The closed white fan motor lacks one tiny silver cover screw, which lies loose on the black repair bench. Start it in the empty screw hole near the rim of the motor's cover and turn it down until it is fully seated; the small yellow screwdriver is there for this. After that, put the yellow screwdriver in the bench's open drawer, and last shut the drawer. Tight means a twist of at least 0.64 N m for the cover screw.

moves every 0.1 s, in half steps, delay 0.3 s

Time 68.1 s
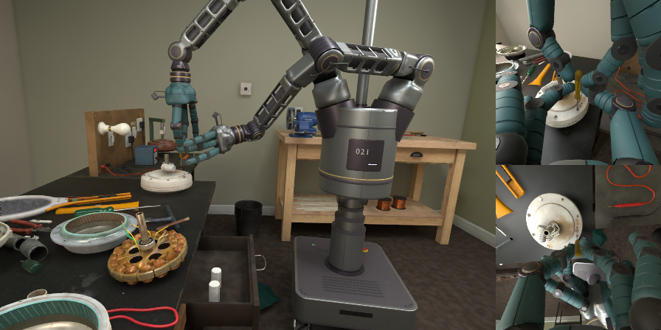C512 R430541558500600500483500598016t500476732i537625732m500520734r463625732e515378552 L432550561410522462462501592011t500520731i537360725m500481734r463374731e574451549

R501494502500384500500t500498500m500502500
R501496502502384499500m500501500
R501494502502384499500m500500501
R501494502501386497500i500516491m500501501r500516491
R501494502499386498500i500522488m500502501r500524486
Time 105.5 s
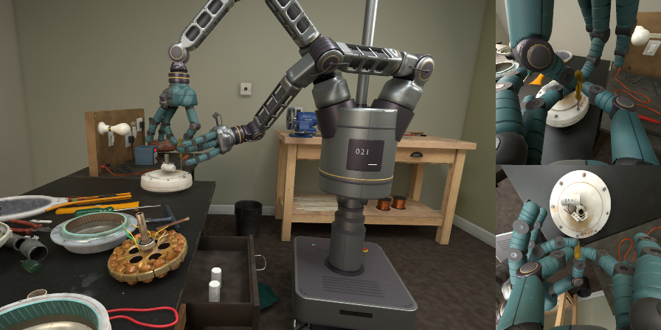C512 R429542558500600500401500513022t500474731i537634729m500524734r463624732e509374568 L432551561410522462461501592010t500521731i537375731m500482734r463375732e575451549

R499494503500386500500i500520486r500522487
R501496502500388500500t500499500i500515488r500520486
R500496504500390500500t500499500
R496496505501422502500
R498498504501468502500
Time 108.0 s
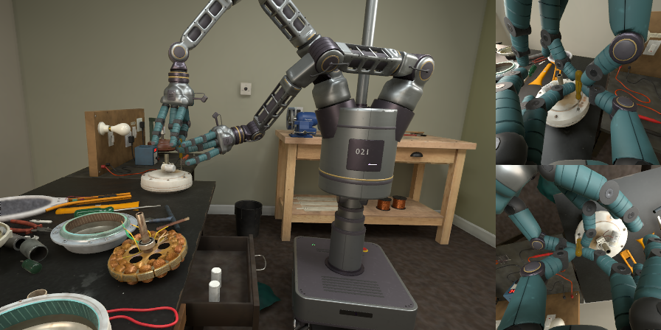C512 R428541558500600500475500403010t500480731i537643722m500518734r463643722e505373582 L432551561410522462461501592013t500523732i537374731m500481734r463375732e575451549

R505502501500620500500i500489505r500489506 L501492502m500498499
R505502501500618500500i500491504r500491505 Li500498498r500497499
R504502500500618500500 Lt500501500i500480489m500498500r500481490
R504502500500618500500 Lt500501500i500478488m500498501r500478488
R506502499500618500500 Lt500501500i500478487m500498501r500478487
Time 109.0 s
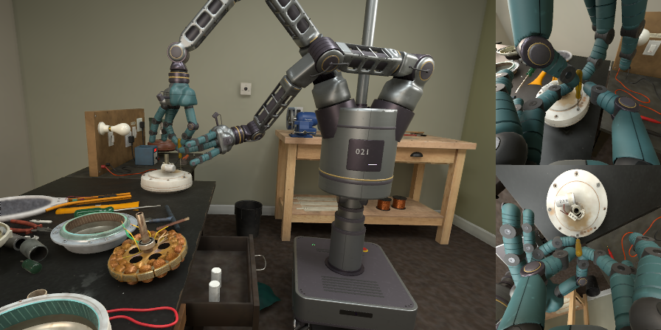C512 R429541558501600500423501563010t500481731i537625732m500519734r463625732e512376560 L432551561410522462461501592021t500526732i537346715m500476734r463346715e575451549

R503500498499588503500
R503500501499542503500
hold
Lt500501500
R502500499500500500500 Lt500500501
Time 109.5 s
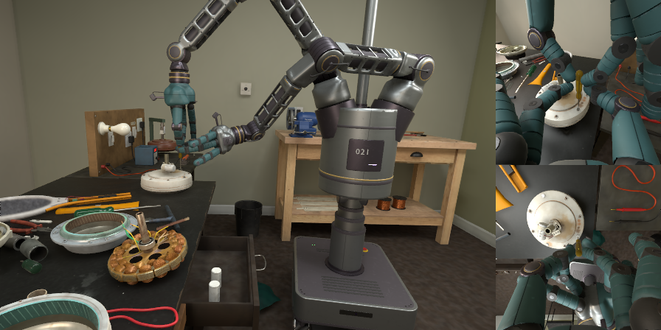C512 R430541558500600500505500600010t500481731i537625732m500519734r463625732e515381549 L432551561410522462462501592022t500526732i537336707m500476734r463336706e575451549

Lt500496500m500504500
Lt500495500
Lt500494500
Lt500499500m500504500
Lt500499499m500501499
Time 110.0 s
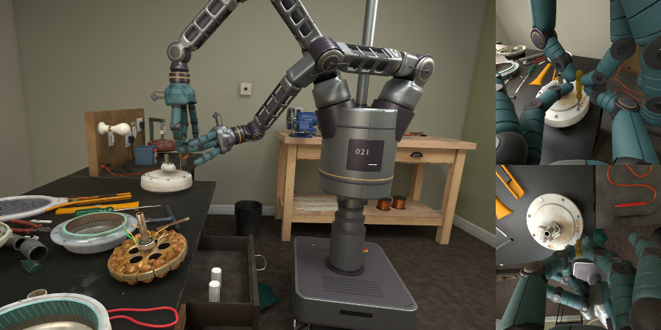C512 R430541558500600500505500600010t500481731i537625732m500519734r463625732e515381549 L432551561410522462462501592019t500525732i537336707m500478734r463336706e575451549

Lt500494497i500503502m500508497r500505505
Lt500489495i500508507m500514494r500510508
Lt500487495i500510508m500516494r500510508
Li500510508r500510508
Li500510508r500510507
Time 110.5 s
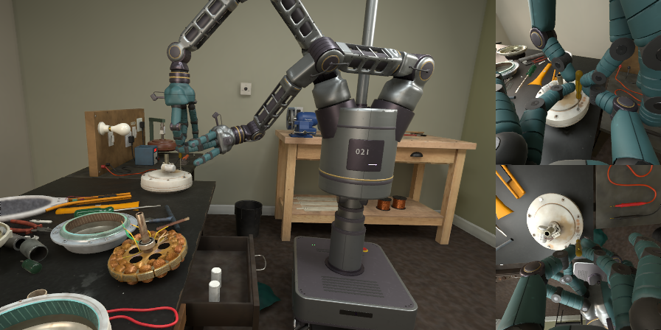C512 R430541558500600500505500600010t500481731i537625732m500519734r463625732e515381549 L432551561410522462462501592012t500522731i537341711m500482733r463342712e575451549

Li500510507r500510507
Li500511507r500511507
Rm500483493 Li500510507r500511507
Rt500505498m500492497 Li500511507r500511506
Rt500499500m500500501 L503498501i500510506r500511506
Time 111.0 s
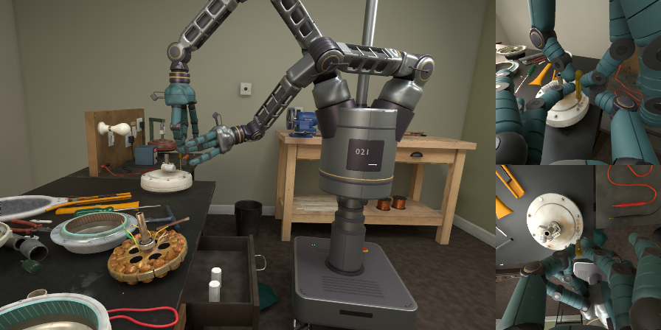C512 R430541558500600500505500600010t500481731i537625732m500519734r463625732e515381549 L432551561410522462462501592011t500522731i537357723m500482733r463357723e575451549

Rm500501500 Li500504502r500510505
Rt500498500m500502500 Li500502501r500510505
R501500502500472500500t500498500m500502500 Li500502501
R500498504500426500500t500497500m500504500
R500496504500394500500t500496500m500505501
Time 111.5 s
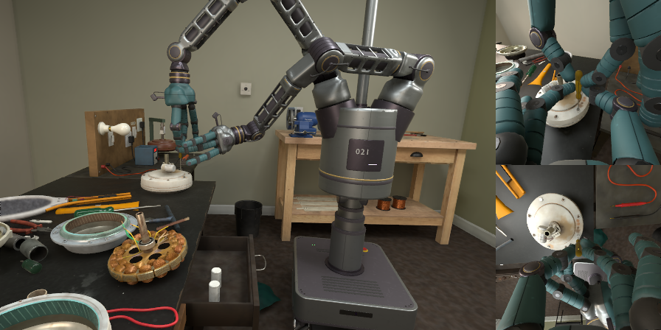C512 R430542558500600500503500600013t500478731i537625732m500520734r463625732e515381549 L432551561410522462462501592011t500522731i537366728m500482733r463373731e575451549

R500496504500382500500m500506501
R501498502500382500500t500497500
R499498503500384500500m500506501
R499498503499384498500m500505501
R499496503499384498500m500501500
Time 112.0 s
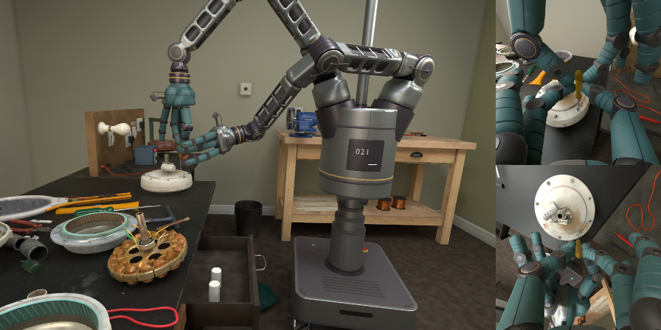C512 R429541558500600500425500566019t500475731i537625732m500523734r463625732e512376560 L432551561410522462461501592011t500522731i537368730m500482733r463375732e575451549

R501494502500386500500i500507497m500498500r500507496
R501492502500386500500i500520489r500522488
R502494503502386499500t500499501i500522488r500530482
R500496504502386499500i500522487r500525484
R502496503500386500500t500499501i500517488r500518486
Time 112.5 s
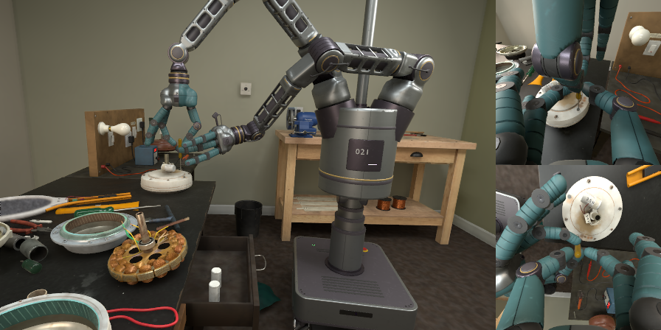C512 R429541558500600500411500455023t500474731i537636726m500525734r463638726e508374573 L432551561410522462462501592011t500521731i537368730m500482734r463375732e575451549

R502496503500388500500i500515489r500510491
R497496506500416500500i500511492
R496500505500460500500r500503498 Li500502500m500515494
R499502503t500498501
R501500502499502503500t500497501 Li500502501m500516494
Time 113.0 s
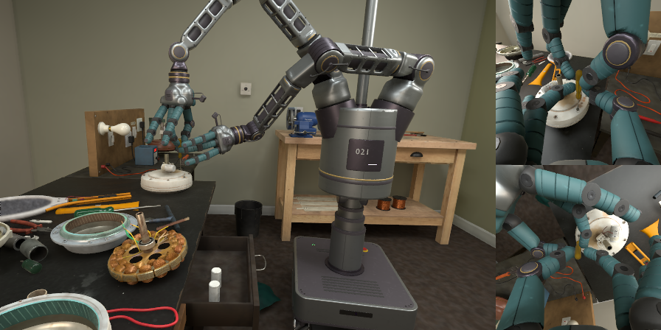C512 R429541558501600501482501402022t500474731i537662709m500524734r463661708e505373582 L432551561410522462461502592011t500522731i537368730m500483733r463375732e574451549

Li500505502
Rt500496501
Rt500503501i500502498m500495500r500502498
R499500503
R498500504
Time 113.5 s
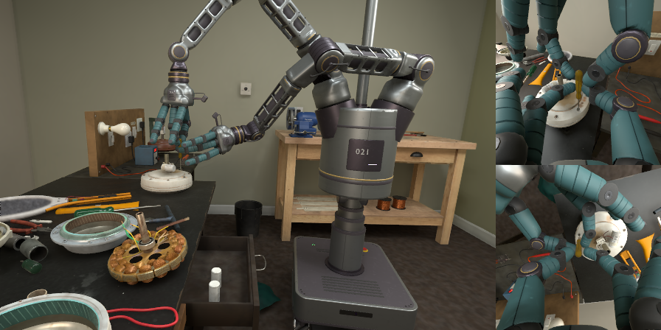C512 R429541558500600501483501401022t500474731i537663708m500524734r463662708e505373582 L432551561410522462461502592011t500522731i537374732m500483734r463375732e574451549

Rt500504500m500499500
Rt500501500i500499501m500497499r500499501
Rt500504498i500494505m500491497r500494505
Rt500507497i500490508m500485494r500490508
Rt500510496i500490508m500482493r500490508
Ri500490508r500490508
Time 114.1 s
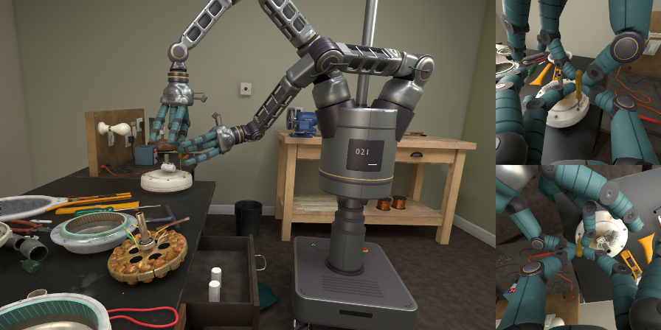C512 R428541558500600501483501401014t500479731i537664707m500521735r463664707e505374582 L432551561410522462461502592011t500522731i537375732m500483734r463375732e574451549

R501500502t500510496i500490507m500483493r500490507 Lt500494498m500508497
R501502502i500489507r500489507 Lt500500499m500501500
R501502502498526501500i500489507r500489507 Lt500501500m500499500
R504502502498570501500i500489507r500489507 Lt500502500m500498500
R505502501498604501500i500489506r500489506e502512457 Lt500502500m500497500
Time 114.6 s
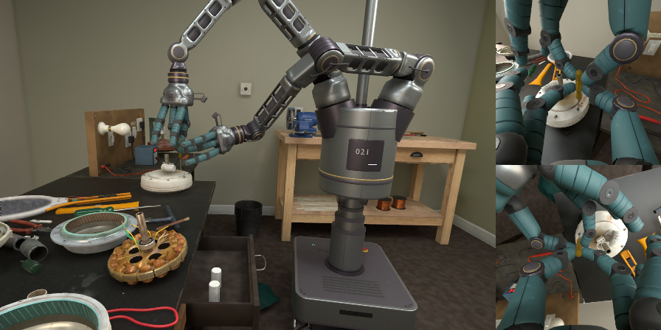C512 R428541558500600501483501401010t500480731i537649719m500518734r463649719e505374582 L432551561410522462462501592011t500522732i537375732m500483734r463375732e575451549

R507502500500618500500t500509497i500489506r500489506 L503494501t500503500m500497500
R506502499500620500500i500489506r500489506
R504502500500620500500i500491505r500491505 Li500495498m500498500r500495498
R505500501500618500500 Li500479489m500498500r500479489
R505500501500618500500 Li500474485m500498500r500478488
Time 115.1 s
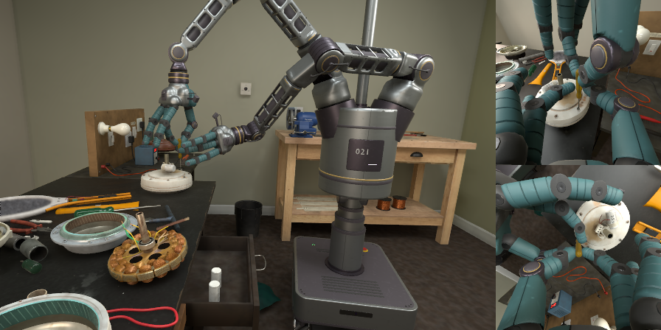C512 R428541558500600500414500448010t500481730i537631729m500518734r463631729e507374574 L432551561410522462462501592019t500526732i537375732m500479734r463375732e575451549

R504502500498618501500 Li500476485m500498500r500478487
R504500500498620501500 Li500480486r500481486
R504500500498620501500 Li500486489r500485488
R504500500501618502500 Li500491492r500493494
R504500500501618502500 Li500495496r500494494
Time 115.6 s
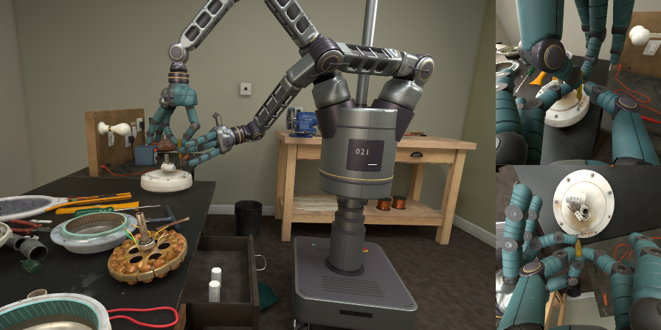C512 R429541558500600500414501551010t500481730i537625732m500518734r463625732e510376563 L432551561410522462461501592022t500527732i537346715m500477734r463347716e575451549

R505500497499618503500 Lr500494494
R504500500499596503500 Lr500494494
R502500499501552502500 Lr500496497
Lr500496497
Lr500496496
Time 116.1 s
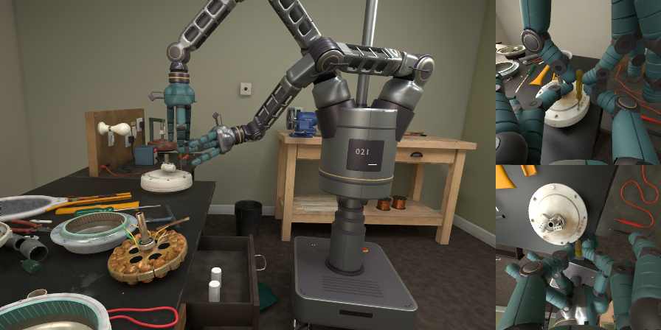C512 R430541558500600500499500600010t500480730i537625732m500518734r463625732e514380550 L432551561410522462462501592022t500527732i537336707m500476734r463345714e575451549

Lr500494494
Lt500496500i500500499m500504500r500494494
hold
Lt500496500i500499499
Lt500501500m500504500
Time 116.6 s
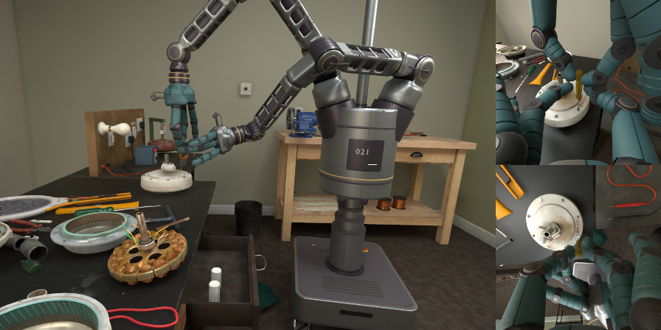C512 R429541558500600500505500600010t500480730i537625732m500518734r463625732e515381549 L432551561410522462462501592021t500526732i537337707m500477734r463339709e575451549

Lt500499500m500499500
Lt500496499i500504504m500506498r500503503
Lt500491497i500510508m500512495r500508507
Lt500488495i500510508m500517493r500510508
Li500510508r500510508
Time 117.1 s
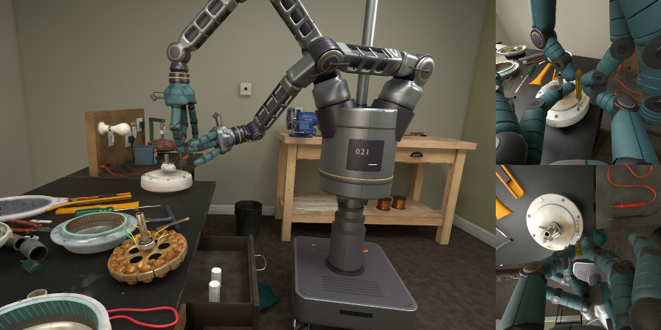C512 R429541558500600500505500600010t500480730i537625732m500518734r463625732e515381549 L432551561410522462462501592016t500524732i537335706m500480734r463336707e575451549

Lt500488496i500510507m500516494r500510508
Li500510507r500510507
Li500511507r500511507
Li500511507r500511507
Rt500505499m500490497 Li500511506r500511506
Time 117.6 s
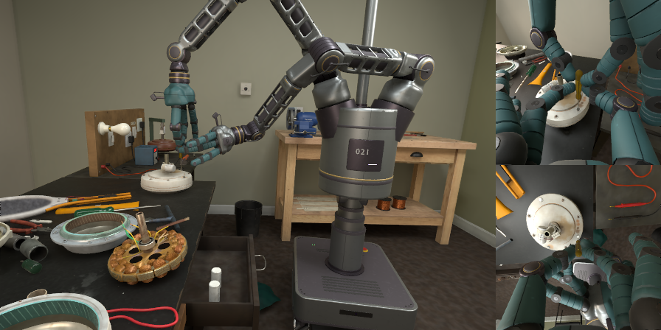C512 R429541558500600500505500600010t500480730i537625732m500518734r463625732e515381549 L432551561410522462462501592011t500522731i537350718m500483733r463349718e575451549

Rt500501500m500499500 Li500511506r500511506
Rt500499500m500501500 Li500511506r500511506
Rt500499500m500502500 Li500510505r500511505
R502500503498480501500t500498500m500502500
R502498503500436500500t500497499m500503500e484500521
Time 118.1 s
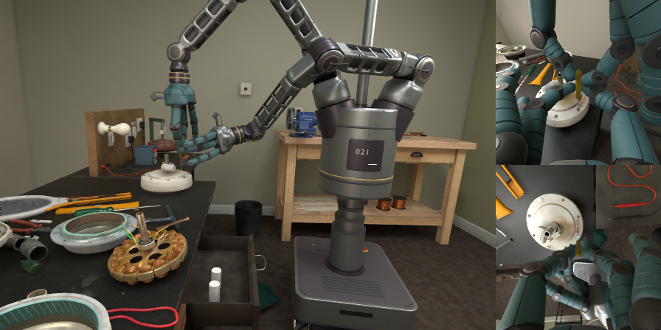C512 R429542558500600500505500600012t500479731i537625732m500519734r463625732e515381549 L432551561410522462462501592011t500522731i537368728m500482734r463368728e575451549

R500496504500400500500 Lt500491496i500503501m500514494r500502501
R501496502500384500500m500504500 L501496502t500492497m500511496
R499496503500382500500m500503501 Lt500493497m500510496
R499496503499384498500t500498500m500504501 Lt500495498i500501501m500506498
R501496502499384498500t500498501m500504502
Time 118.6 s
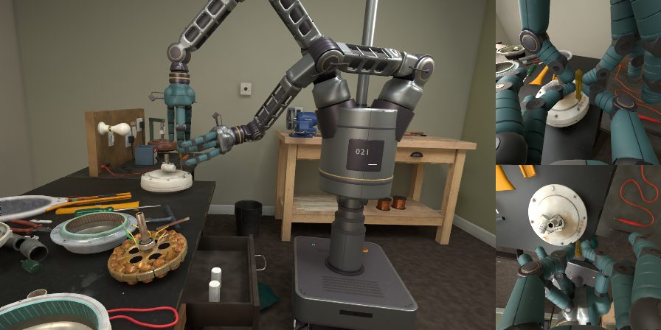C512 R429542558500600500445500583016t500477730i537625732m500520733r463625732e512377557 L432551561410522462461501592011t500522732i537376732m500482734r463376732e575451549

R501496502500384500500
R501494502500386500500i500505498m500500501r500505498
R501494502502386499500t500499501i500521488r500521488
R499494503502386499500t500499501i500529482r500522487 Li500499499m500508497
R501496502499386498500t500499501i500527483m500500499r500522487
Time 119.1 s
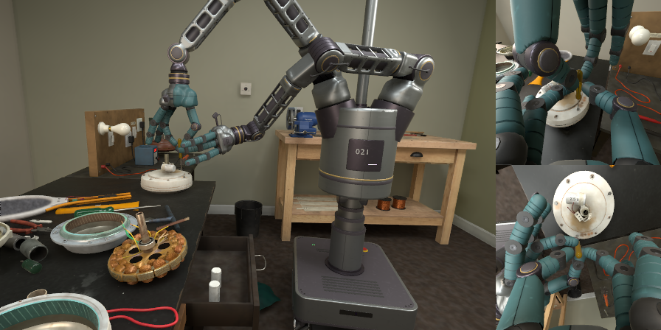C512 R429542558500600500400500500022t500475730i537625732m500525734r463625732e508374570 L432551561410522462462501592012t500522732i537377733m500482734r463376732e575451549

R502494503499386498500t500499501i500519486m500501500r500519486 Lt500494498
R502496503500388500500i500511491r500515488 Lm500509497
R499496505501408502500r500507494 Lt500491497m500510496
R497498506501450502500r500511490 L506496499t500489496m500510496
Rt500498501r500510491 Lt500488495m500512495
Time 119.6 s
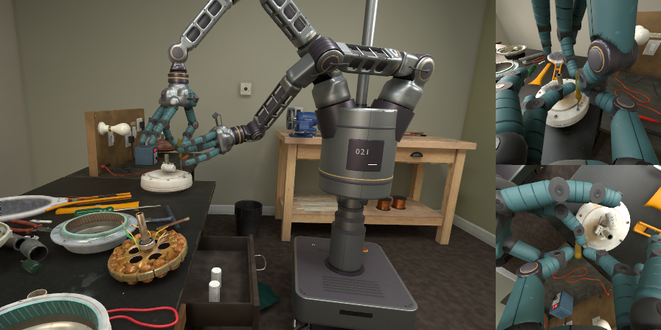C512 R429541558501600500461500408023t500474731i537659711m500524734r463655715e505374580 L431551561410522462462501592013t500524732i537376732m500483733r463376732e574451549

R501500502t500497501r500506494 Lt500487495m500514495
Rr500505495 Lm500514494
Rt500503501i500502499m500496500r500504496 Lt500487495m500515494
R499500505m500495500
R497500506t500504501m500495500
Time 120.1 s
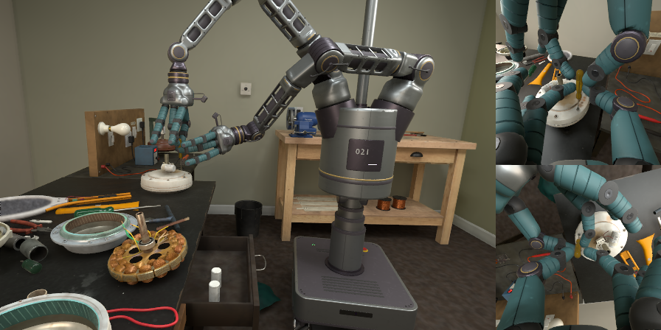C512 R428541558500600501483501401022t500475731i537662708m500525735r463659711e505374582 L432551561410522462461502592011t500523732i537376732m500483733r463376732e574451549

Rt500504500m500495500
Rt500501500m500497499
Rt500504498i500496504m500490496r500502498
Rt500508496i500491508m500484493r500497503
Rt500510495i500489509m500482492r500492507
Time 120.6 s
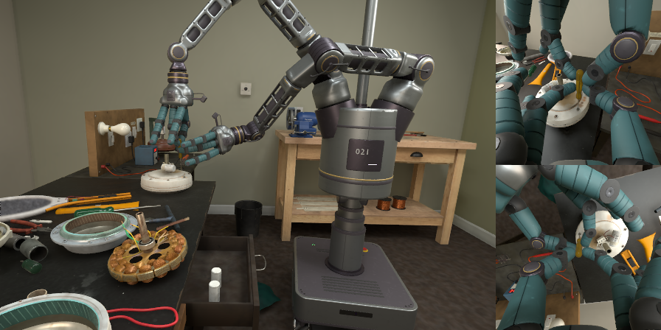C512 R428541559501600501483501402013t500479732i537664707m500521735r463659712e504374582 L432551561410522462461502592011t500523732i537376732m500483733r463376732e574451549

Rt500511496i500487510m500482493r500490507
Ri500488509r500490507 Lt500492497m500509497
R501500502t500510497i500489507r500493505 Lt500499500m500502500
R501502502498518501500i500489507 Lt500501500m500499500
R501502502498560501500i500491506r500502498e497512472 Lt500502500m500499500
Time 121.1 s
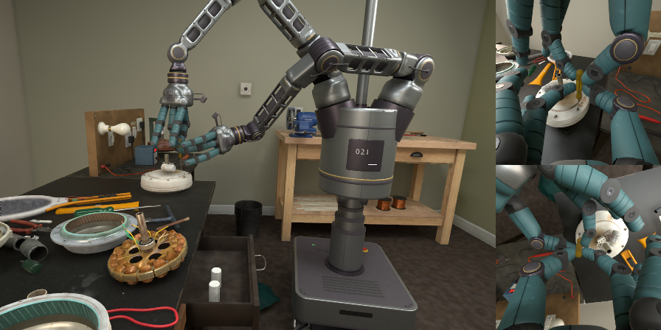C512 R428541559500600501483501401010t500480731i537648720m500519734r463641725e504374582 L432551561410522462462502592012t500523732i537376732m500483733r463376732e575451549

R503502501498598501500i500490506 Lt500502499m500498499
R505500497500616500500 Lt500502500m500497500
R506500499500620500500i500497502r500505497 Lt500503500
R504500500500620500500i500498501 L501494502m500498500
R505500501498620501500 Lt500501500i500482491m500497501r500482491
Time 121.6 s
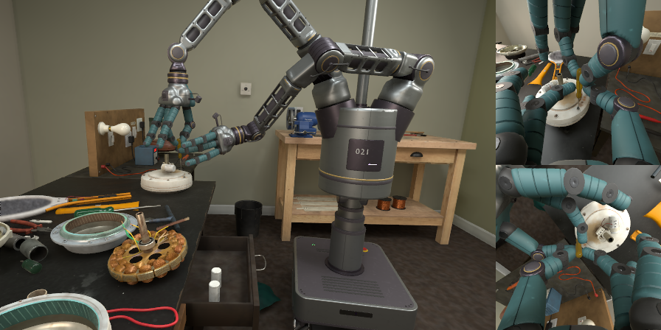C512 R428541558500600500423500436010t500481731i537633729m500519734r463635729e506374576 L432551561410522462462501592017t500526732i537376732m500481733r463376732e575451549

R504500500499620503500i500499500 Li500473485m500497501r500473485
R504500500501618502500i500499500 Li500477487m500497501r500471483
R504500500500618500500 Li500480486r500477484
R503500501498618501500i500497501m500481492 Li500485488r500485489
R504500502499618503500t500508497i500496501 Li500487490m500499500r500491492
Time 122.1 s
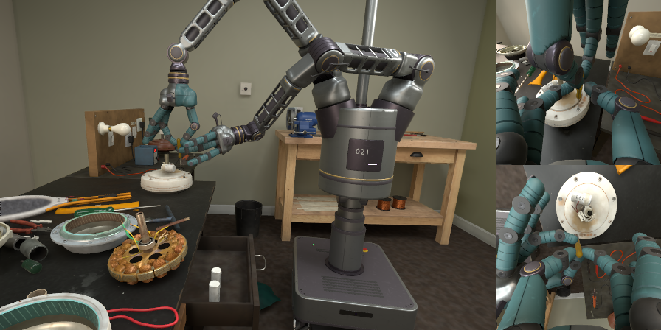C512 R428542558500600500407500537010t500481730i537632729m500520734r463642725e509376565 L432551561410522462461501592022t500527732i537351719m500477734r463349717e575451549

R505500501499618503500
R506500499499618503500i500495502 L503494501
R504500500501604502500e509534441
R502498499501562502500
hold
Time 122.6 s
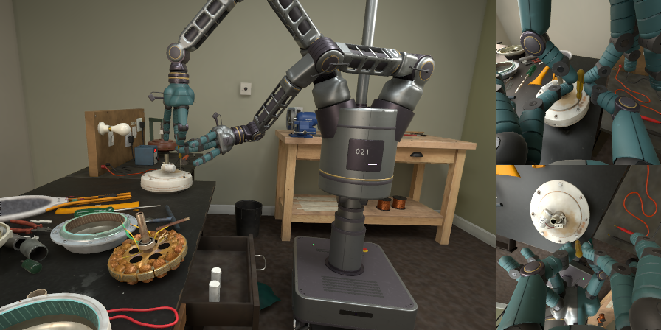C512 R429542558500600500478500598010t500481731i537627731m500519734r463642725e513379553 L432551561410522462461501592023t500527732i537336707m500476734r463337708e575451549

hold
hold
R505500501
R509500499
Lt500499499
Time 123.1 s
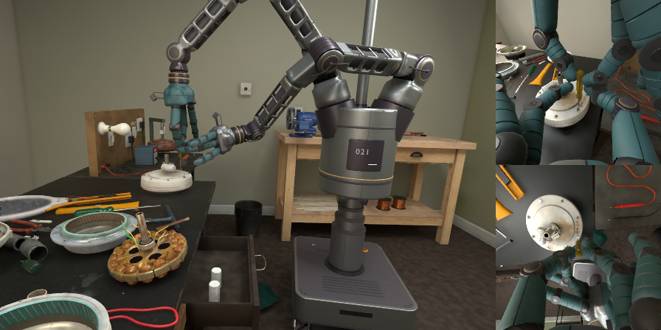C512 R429542558500600500505500600010t500481731i537625732m500519734r463642725e515381549 L432551561410522462462501592023t500527732i537336707m500476734r463337707e575451549

hold
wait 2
Lt500501500i500499499m500505500r500499499
hold
hold
Lm500505500
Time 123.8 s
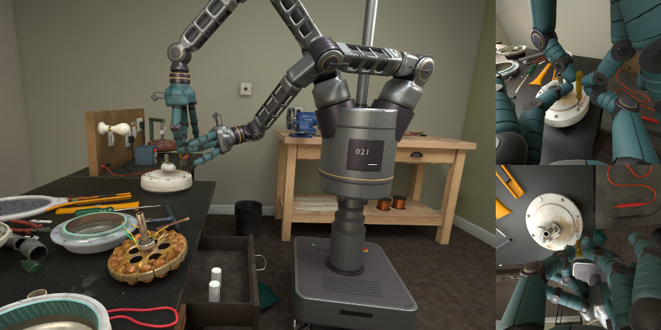C512 R430542558500600500505500600010t500481731i537625732m500519734r463642725e515381549 L432551561410522462462501592021t500527731i537336707m500478735r463337707e575451549

Lt500497499i500502501m500505498r500501502
Lt500499501i500501500m500502500r500499500
Lt500496501m500502500
Lt500499500i500499500m500503499r500501501
Lt500494498i500504504m500511496r500505505
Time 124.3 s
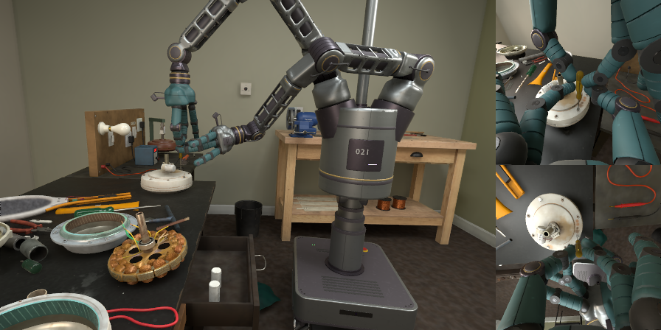C512 R430542558500600500505500600010t500481731i537625732m500519734r463642725e515381549 L432551561410522462462501592016t500527731i537338708m500482734r463336706e575451549

Lt500497499i500500501m500504499r500501500
Lt500494498i500506505m500507497r500503502
Li500510508m500507497r500509507
Li500510508m500508497r500510508
Li500510508r500510508
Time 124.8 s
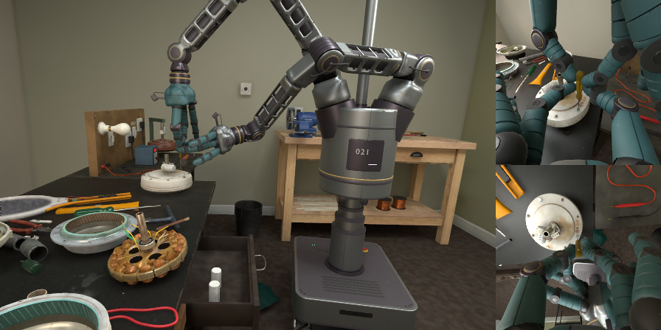C512 R430542558500600500505500600010t500481731i537625732m500519734r463642725e515381549 L432551561410522462462501592013t500525732i537338709m500483734r463339709e575451549

Li500510507r500510507
Li500511507r500511507
Li500511507r500511507
Rt500504499m500491497 Li500511507r500511507
Rt500499500m500499500 L504498502i500511506r500511506
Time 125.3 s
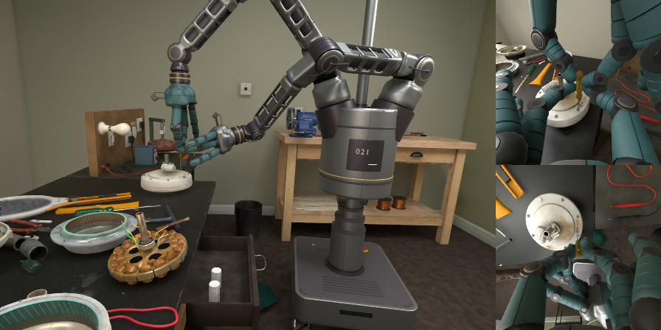C512 R430542558500600500505500600010t500481731i537625732m500519734r463642725e515381549 L432551561410522462462501592012t500524732i537357722m500484734r463356722e575451549

Rm500501500 Li500509505r500511506
Rt500498500m500501500 Li500506503r500509505
R500498500500476500500t500498500m500502500 Li500506503r500508504
R501498502500432500500t500497500m500503500
R499498503500396500500t500496500m500504500
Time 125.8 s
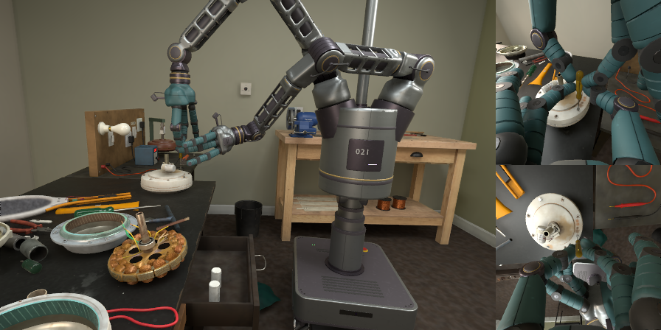C512 R430542558500600500505500600012t500480731i537625732m500520734r463642725e515381549 L432551561410522462462501592012t500524732i537369730m500484734r463370730e575451549

R499496503499384498500m500504500 L502496503i500503501
R501496502499384498500t500496500m500504501 Lr500501500
R501496502499384498500m500504501
R501496502500384500500 Li500501500
R501496502500384500500t500498501m500502501e479502535
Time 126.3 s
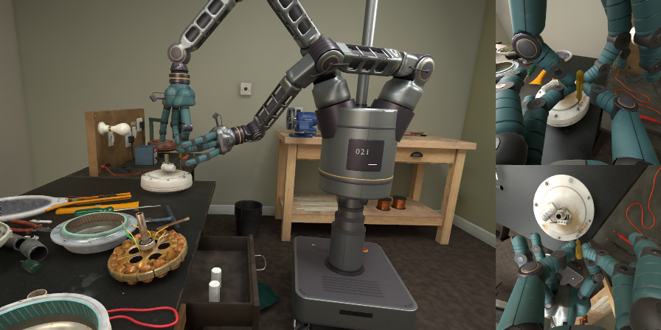C512 R429542558500600500427500568018t500477730i537625732m500523733r463642725e511377560 L432551561410522462461501592012t500524732i537375732m500484734r463375732e575451549

R502496503500386500500t500499501m500499500
R502494503499386498500t500499501i500519490r500511492 L503496501
R500494504501386497500t500499501i500526485m500499500r500509493 L503496501
R499494503500386500500i500527484r500517487
R501494502500386500500i500520486
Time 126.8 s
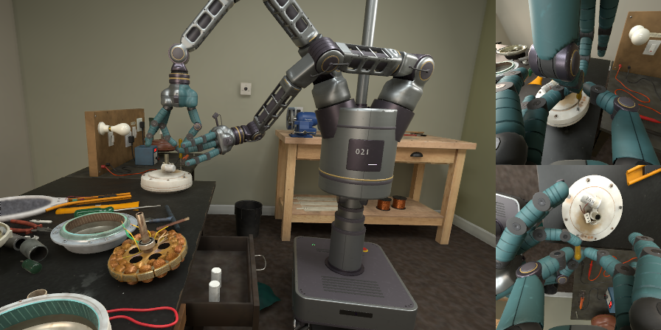C512 R429542558500600500410500457023t500474731i537633728m500525734r463646722e508374572 L432551561410522462462501592012t500524732i537376732m500484734r463376732e575451549

R502496503500388500500i500513490
R500496504501412502500r500507494 Lt500492498m500508497
R497498506501454502500 Lt500490497m500508497
Rt500499501 Lt500488496m500510496
R501500502t500498501 Lt500488495m500512495
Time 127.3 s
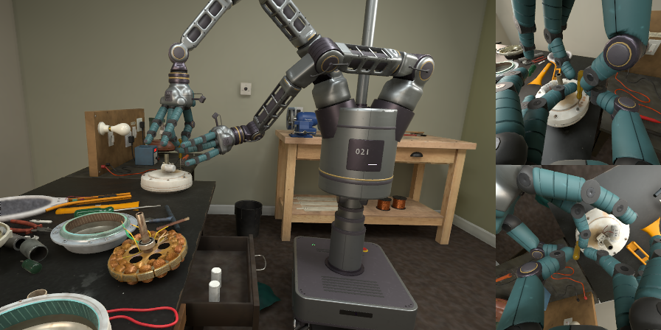C512 R429541558501600500477500403023t500474731i537659711m500525734r463660711e505373582 L432551561410522462461502592012t500526732i537376732m500486733r463376732e574452549

R503498501498504501500 Lt500487495m500514494
Rt500497501 Lt500487495m500515494
Lt500487495
R501500502t500498501i500504497m500496500r500502497
R499500505
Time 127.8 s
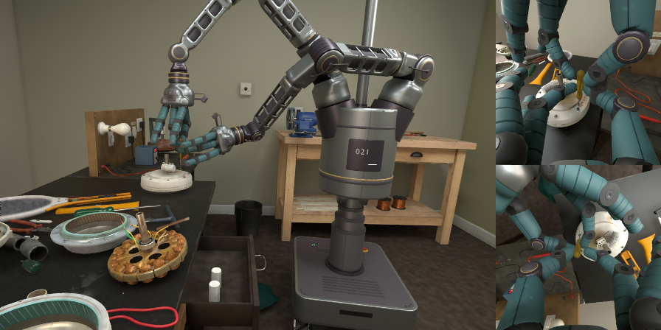C512 R429541559500600500483500401022t500475731i537660710m500525734r463662709e505373582 L432551561410522462461502592010t500525732i537376732m500486733r463376732e574452549

R500500507
Rm500496501
Rm500496501
Rt500498501m500495500
Rt500501500i500499501m500497498r500506494
